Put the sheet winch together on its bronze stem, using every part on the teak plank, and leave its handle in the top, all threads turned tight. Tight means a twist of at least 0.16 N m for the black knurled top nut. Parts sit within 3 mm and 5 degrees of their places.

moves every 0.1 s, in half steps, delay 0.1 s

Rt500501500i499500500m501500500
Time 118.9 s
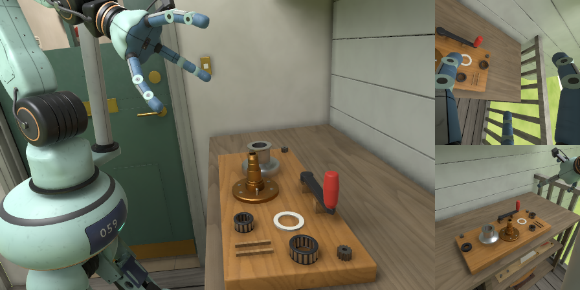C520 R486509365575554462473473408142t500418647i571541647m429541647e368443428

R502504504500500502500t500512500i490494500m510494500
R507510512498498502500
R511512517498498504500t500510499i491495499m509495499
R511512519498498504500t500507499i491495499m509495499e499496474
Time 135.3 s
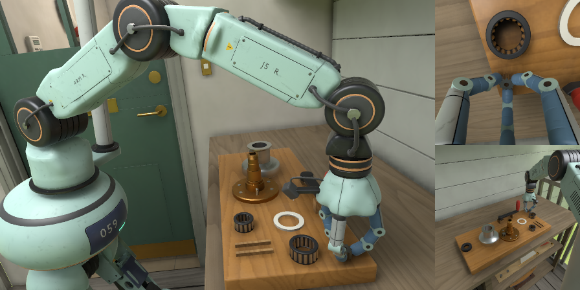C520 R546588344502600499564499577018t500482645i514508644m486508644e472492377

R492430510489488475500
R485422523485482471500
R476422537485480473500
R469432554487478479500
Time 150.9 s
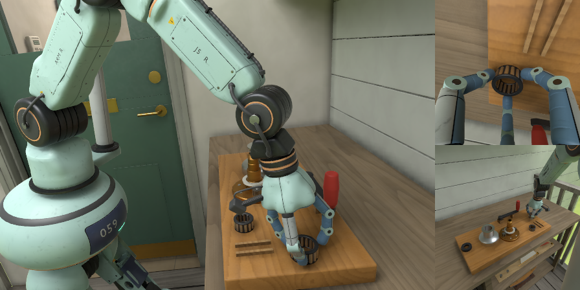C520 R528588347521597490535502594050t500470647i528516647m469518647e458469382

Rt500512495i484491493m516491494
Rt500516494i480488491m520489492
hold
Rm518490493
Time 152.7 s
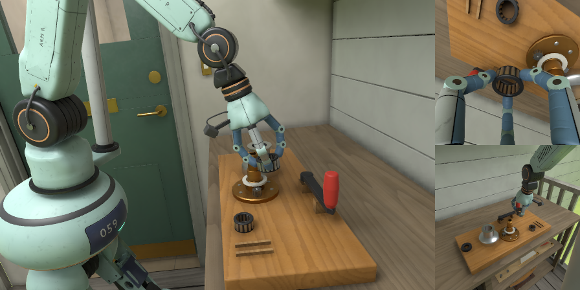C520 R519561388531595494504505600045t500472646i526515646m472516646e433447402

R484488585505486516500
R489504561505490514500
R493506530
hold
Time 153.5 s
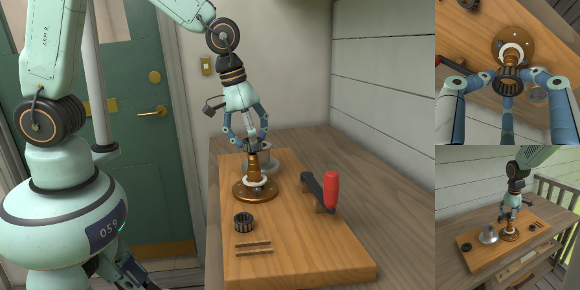C520 R515559407520598500492501600045t500472646i526515646m472516646e433446407

R500512498
R498528498
R498540498
R500546498
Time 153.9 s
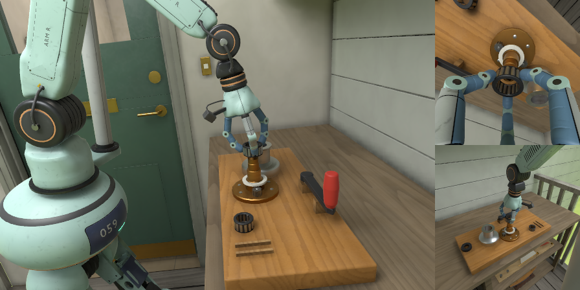C520 R515563407520598500492501600045t500472646i526515646m472516646e434447406

R500548500
R500548500
R498544500
R498540500
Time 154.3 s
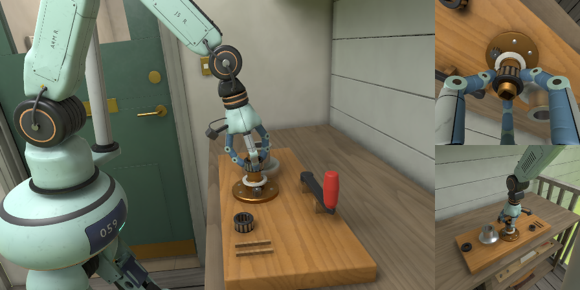C520 R515573407520598500492501600045t500472646i526515646m472516646e440450406

R500530500
R500522500
R500510500
hold
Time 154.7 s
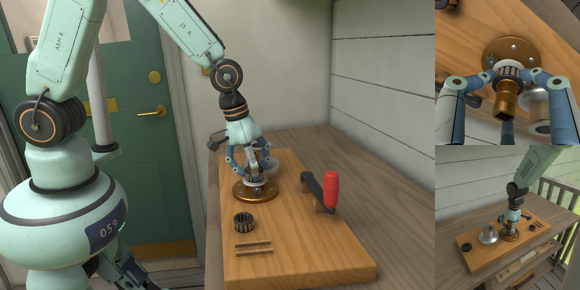C520 R515579407520598500492501600044t500472646i526515646m473516645e445453406

hold
R500502500t500510496i485492494m514493495
Rt500504499i495497499m505497499
Rt500499500i501500500m499500500
Rt500497500i503502500m497501500
Rt500496500i504502500m497502500
hold
Rt500496500
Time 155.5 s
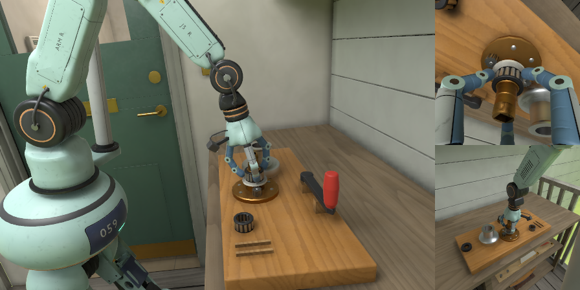C520 R515579407520598500492501600052t500468646i530517646m469518646e445453406

Ri501501500m500500501
hold
Rt500499500
hold
Rt500499500
hold
R500496500
R500478500
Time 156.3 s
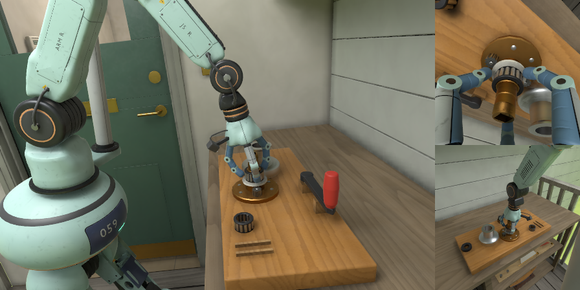C520 R515579407520598500492501600056t500464646i531518646m469518647e445453406

R500458500i499500500m502499500
R500436500t500501500m500499500
R498422494498500500500m500500499
R487434471496500498500m499500500
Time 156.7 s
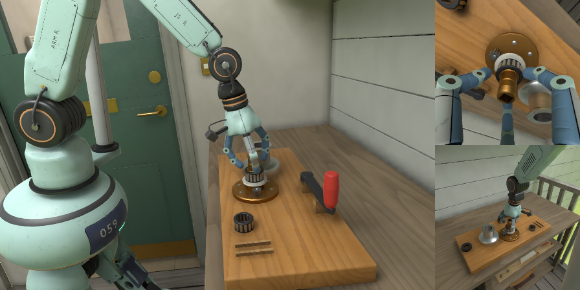C520 R515571407520598500492501600055t500464646i531518646m470517647e439450406

R477456443496500496500
R468482421496500494500
R464502414494500494500
R462514412492500492500
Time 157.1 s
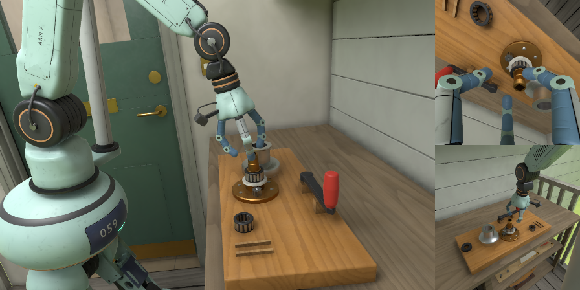C520 R510561396523597497493504600055t500464646i530518646m469518647e429445404

R464520414492500492500i501500500
R468540421492502492500
R475560437492502494500
R484562463494500496500
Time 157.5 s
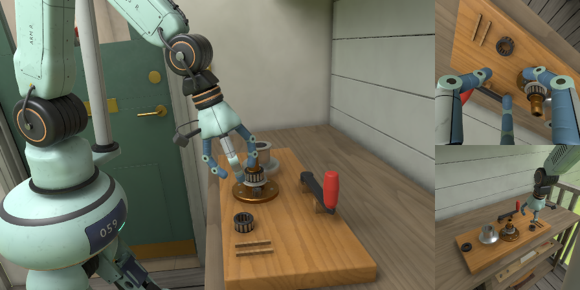C520 R503566377528596492493510599056t500464646i531518646m469518647e427444401

R493550486496500496500
R496530496
R500510500
hold
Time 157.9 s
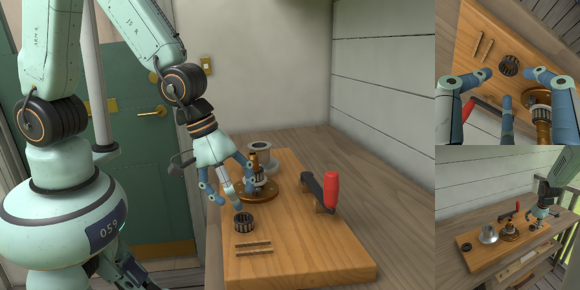C520 R501576372531594489494513599056t500464646i531518646m469518647e433447397

hold
R510510496502500506500
R520524491505500512500
R518540491505500512500
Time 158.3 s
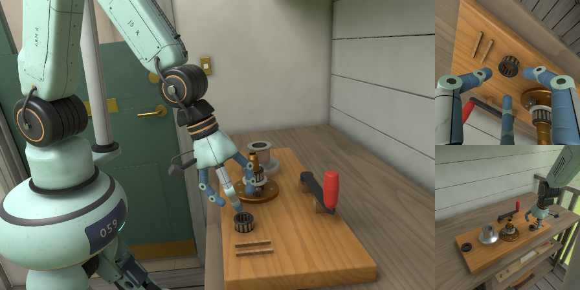C520 R501577372529595490494513599056t500464646i531518646m469518647e434448397

R510548496502500508500t500503500i497498500m503499500
R504542500500500504500t500503499i495498499m505497499
R500528500t500503500i497499500m503499500
R498514500t500505499i494497498m507496498
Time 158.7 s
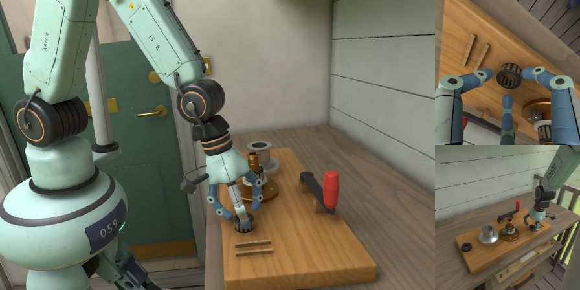C520 R504586371523597492493510599051t500467646i529516646m471517647e444454393

Rt500499500i501500500m500500501
Rt500499501i501500501m499501501
Rt500503501i498499501m498501501
Rt500503501
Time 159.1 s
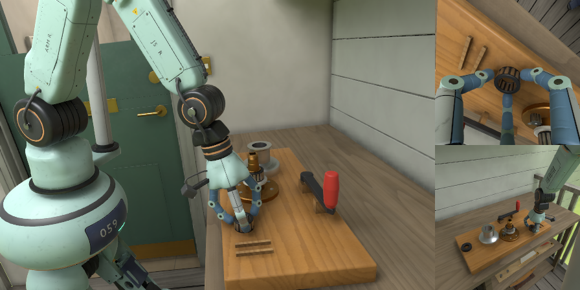C520 R503588371523597492493510599048t500468646i527516646m473516647e445455393

Rt500505500i496498500
Rt500505500i496498500
Rt500501500i499500500m502499500
Rt500505498i493495497m508495497
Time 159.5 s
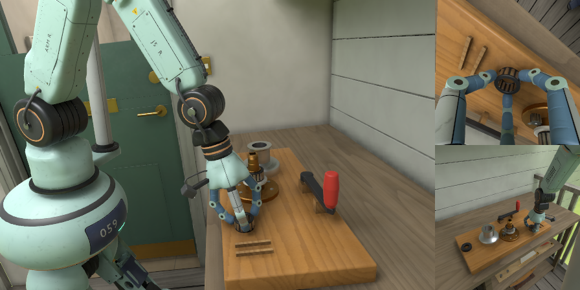C520 R503588371523597492493510599042t500473647i524514647m473516647e445455393

Rt500509496i488492495m514492495
Rt500510496
hold
Rm511493496
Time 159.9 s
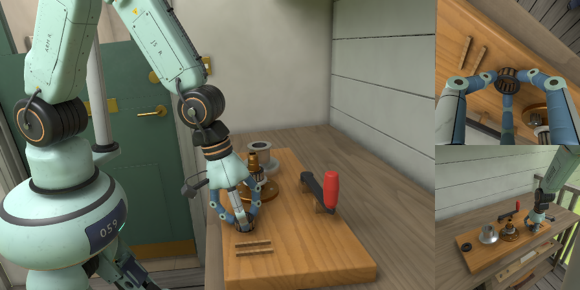C520 R503588371523597492493510599038t500474646i523513646m475515646e445455393

Ri489494495
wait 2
R500476502500498498500
R502450504500496496500
R505426514496490492500
R507414530494484490500
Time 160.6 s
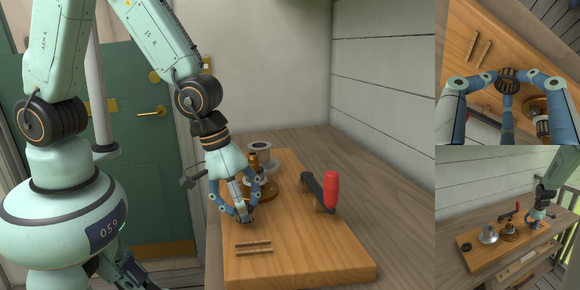C520 R504581372525596492491511599038t500474646i522513646m475515646e441452394

R512418547496482492500t500510496i487493494m513492495
R519428565498480496500t500512496i486492494m514491494
R526444577500478500500t500513495i484491493m516490493
R528456587500478504500
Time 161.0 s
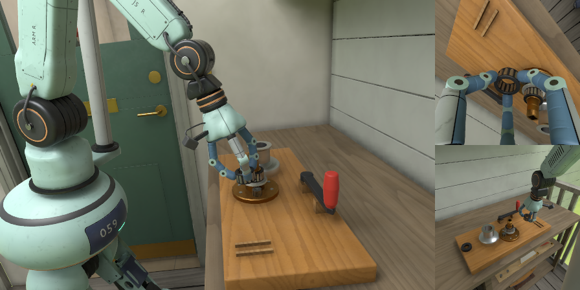C520 R507564383531595492477515596038t500474646i522513646m475515646e428445401

R530468591502480508500
R530476591505480514500
R524490573505484516500
R519502551505490514500
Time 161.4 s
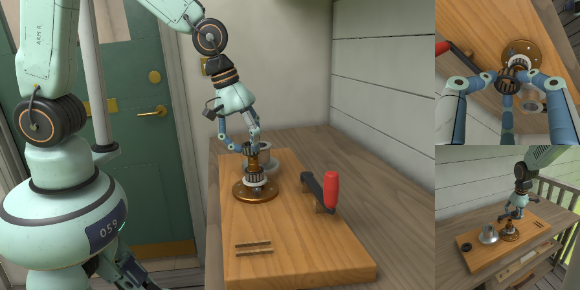C520 R513558402525597498462512592038t500474646i522513646m475515646e428444405

R509508526
hold
hold
hold
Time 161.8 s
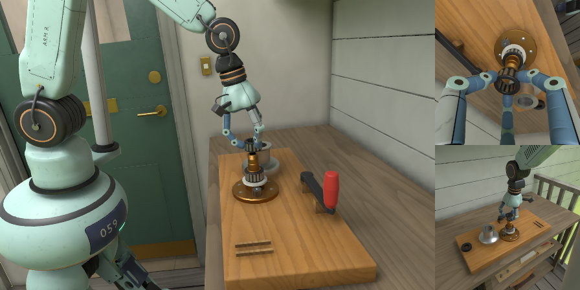C520 R515559407520598500459508591038t500474646i522513646m475514646e432446407

R498508498
R496518496
R496530496
R500538498
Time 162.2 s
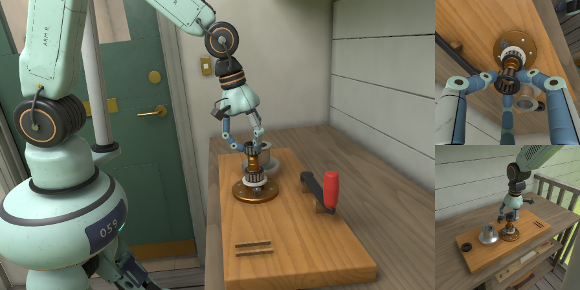C520 R514561407520598500459508591038t500474646i522513646m475514646e433446406

R500544500
R500540500
R500530500t500510496i488492494m513491494
R500520500t500508497i490493496m510492496
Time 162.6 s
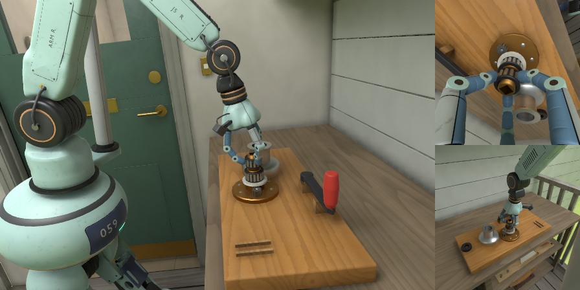C520 R514570407520598500459508591038t500474646i522513646m475514646e438449406

R498510500
hold
Rt500510496i488492494m512492495
Rt500512495i486491493m514491494
R502502500t500510497i489493495m512493496
Rt500503499i496498499m504498499
Rt500499500i501501500m499500500
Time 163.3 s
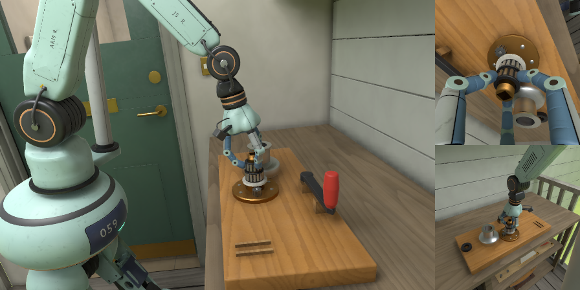C520 R514572407520598500459508591038t500474646i522512646m475514646e440450406

Rt500497500i503502500m497501500
Rt500495500i504502500m496502500
hold
Rt500497500i503502500m499501500
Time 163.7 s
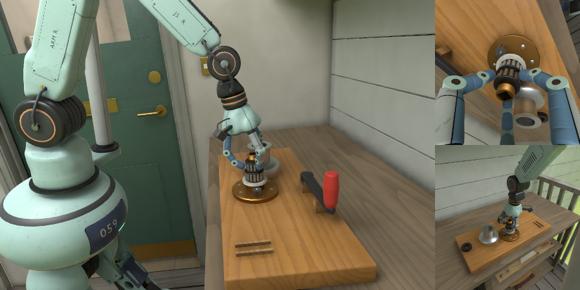C520 R514572407520598500459508591046t500469646i526514646m472516646e440450406

Ri503502500
Rt500499500
hold
hold
R500480500
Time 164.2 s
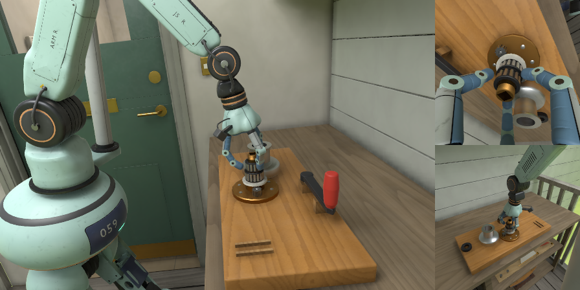C520 R514572407520598500459508591051t500467646i529516646m471516646e440450406

R500458502t500493500i506503500m495503500
R501446516500494498500t500481500i516509500m484509500
R504446534500488494500m485509500
R509464560500482490500
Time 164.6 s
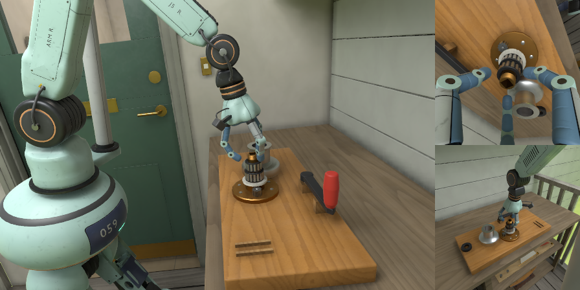C520 R514565408521598500458509590064t500459647i535520646m466519647e435447407

R512486582501478488500
R515502593501476488500
R514508591499478488500
R512508574500482490500
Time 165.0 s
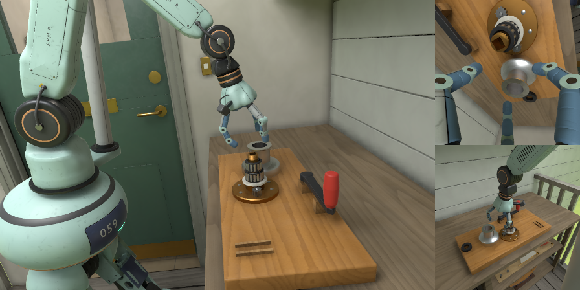C520 R517560424529596504446513583087t500448646i544525646m456526646e433446410

R508506550502490492500
R503504526502494496500
R500502508
hold
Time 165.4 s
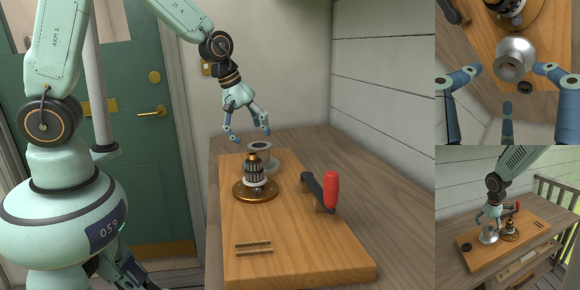C520 R519562436533594507439516577087t500448646i545525646m455526646e435447413

hold
R514514503500502502500
R524532507
R520558505
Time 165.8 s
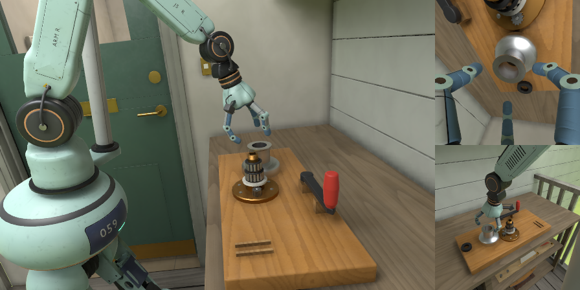C520 R520563436533594507439516578087t500448646i545525646m455526646e436448414

R508574502t500505500i495498500m505497500
R500562500
R498542500t500505500i495498500
R500520500t500505500i496497500m504498500
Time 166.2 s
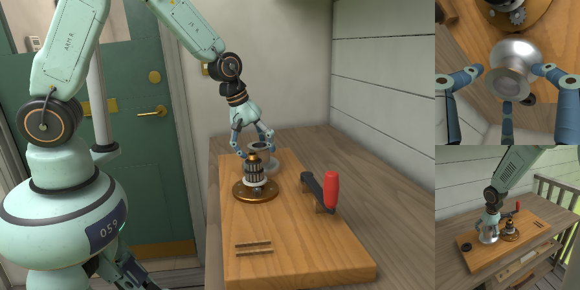C520 R523576437532594506439515578080t500452646i542524646m459524646e446453416

R500506500t500508499i490494499m510494499
Rt500503500i498499500m502499500
Rt500510499i488493498m512493498
Rt500504501i497498501m503498501
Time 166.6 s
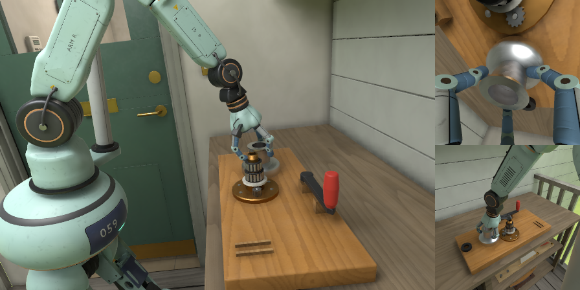C520 R523578437533594507439516578065t500459646i535520646m465520646e447454416

Rt500499501i497498501m503498501
Rt500507499i491494498m509495498
Rt500521493i475486490m525486489
Rt500533486i464479479m537479478
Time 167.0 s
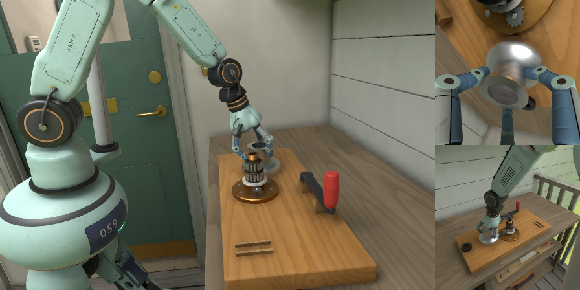C520 R523578437532594507439515578058t500462647i531518646m469518646e447454416

Rt500532487i463479479m538479478
Rt500529488m538478478
hold
hold
R498478500
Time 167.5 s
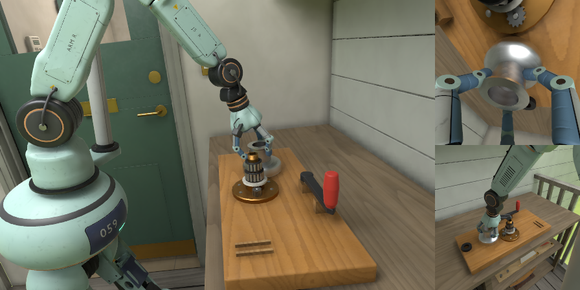C520 R523578437532594507439515578054t500465645i529517645m470518646e447454416

R498450500
R498418496500502498500
R497398488500506500500
R493396472502510500500
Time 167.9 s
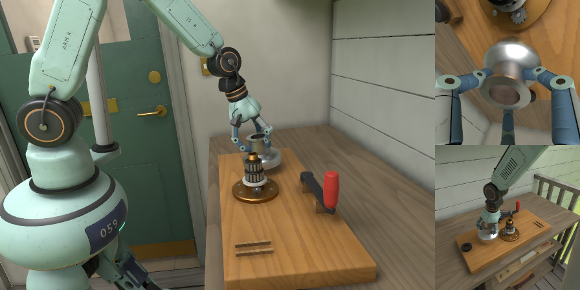C520 R523569437533594506440516578053t500465645i530517645m471519646e441451415

R488410455502510500500
R483424433500512500500
R478444417498514502500t500528489i464481479m536476477
R475466407496512504500
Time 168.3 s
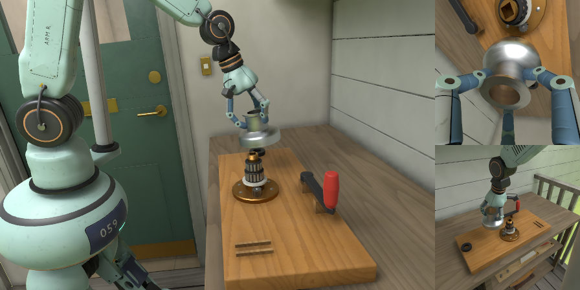C520 R520549427533594505446515583053t500465645i530517645m471519646e428444410

R476484409496510506500
R483508433498508508500
R490526460500506508500
R495522484
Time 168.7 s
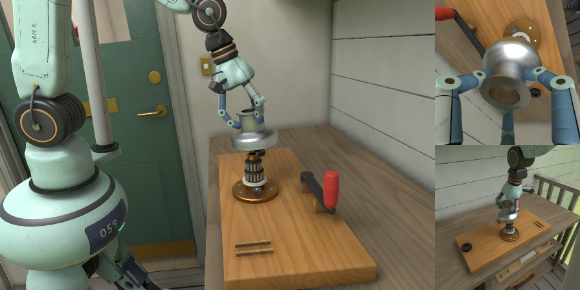C520 R515546409529596501452514586053t500465645i529517645m471518646e422442407

R498506496
hold
hold
R500512498504500504500i464481479m535475477
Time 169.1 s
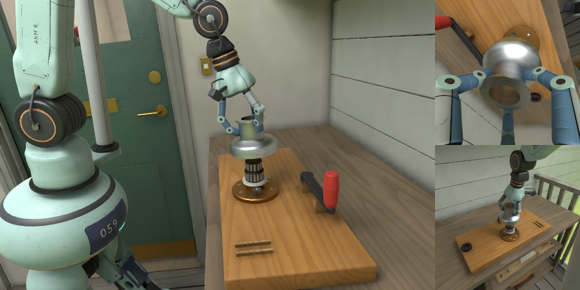C520 R514549407528596501453513587053t500465645i529517645m471518646e424443407

R500526498508500508500
R500536498506500506500
R498544500
R498554500
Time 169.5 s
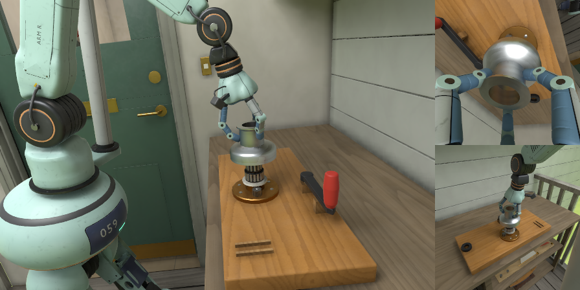C520 R515554407524597505452508588053t500465645i529517645m470518646e428444406

R498558500
R498554500
R500546500
R500538500
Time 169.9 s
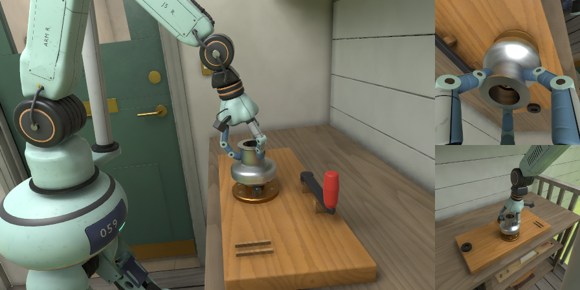C520 R514567407524597505452508587053t500465645i529517645m470518646e435447405

R498534500
R498528500
R498520500
R500510500
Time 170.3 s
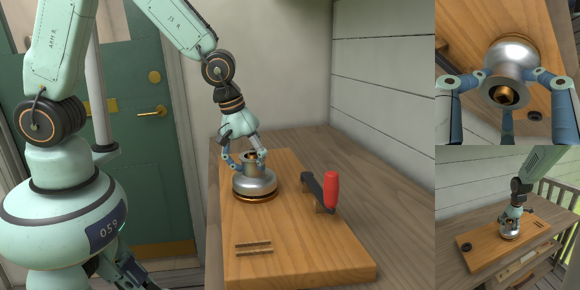C520 R514574407524597505452508588053t500465645i529518645m470518646e440450405

hold
R500502500
hold
Rt500521493i472485487m529481485
Rt500507498i490495497m511493497
Rt500499500i501500500m499500500
Rt500497500i503501500m498501500
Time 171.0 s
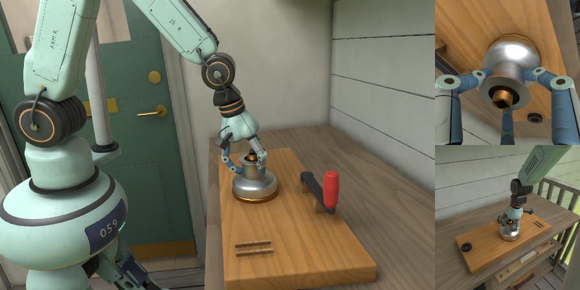C520 R514575407524597505452508588055t500464645i529518645m469518646e441450405

Rt500496500i504502500m496502500
Rt500485501i514508501m487507500
Rt500487501i513507501m488507500
R500500500t500492501m492505500
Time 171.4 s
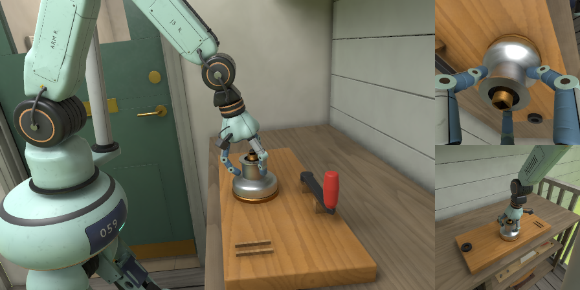C520 R514576407524597505452508588075t500454646i538523646m461522646e441451405

hold
Ri501500500
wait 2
R500476500
R500450500t500505500i496497500m505497500
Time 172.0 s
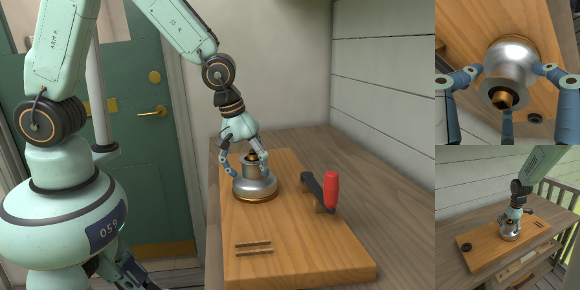C520 R514576407524597505452508588086t500449646i544526646m456526646e441451405

R500436500
R500438506t500505500i496497500
R504460536502500500500t500505500i496498500m504497500
R509488570t500505500i496498500m504497500
